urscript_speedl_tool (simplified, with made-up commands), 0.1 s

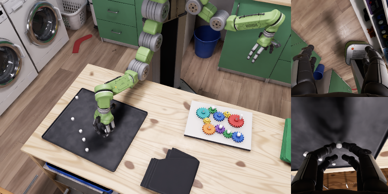R -257 1100 660, -14 97 -21, 85 0 -53, 13, tips 18 -15 146, 18 14 146, -18 13 145, -18 -13 146. L 654 1051 1149, 0 100 0, -85 0 -52, 126, tips 18 74 147, 18 -74 147, -18 -74 147, -18 74 147. Base. Camera 1148, -3 78 62, 100 4 0

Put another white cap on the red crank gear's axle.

right: speedl(in_tool([-0.004, 0.054, -0.163, -0.05, -0.01, -0.17]), a=5)
right: rq_move(255)
right: set_thumb([0.000, 0.000, 0.000])
right: set_index([0.000, 0.000, 0.000])
right: set_middle([0.000, 0.000, 0.000])
right: set_ring([0.000, 0.000, 0.000])
left: speedl(in_tool([0.000, 0.000, 0.000, 0.00, 0.00, 0.00]), a=5)
left: rq_move(0)
left: set_thumb([0.000, 0.000, 0.000])
left: set_index([0.000, 0.000, 0.000])
left: set_middle([0.000, 0.000, 0.000])
left: set_ring([0.000, 0.000, 0.000])
set_base([0.000, 0.000, 0.00])
